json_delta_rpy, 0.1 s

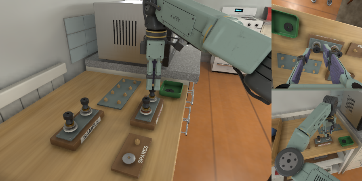R 699 0 108, 0 0 -100, -15 99 0, 40. Camera 620 544 369, 22 -85 -48, -97 -26 1

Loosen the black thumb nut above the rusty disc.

{"arm": {"position": {"x": 0.9, "y": 9.9, "z": 5.2}}}
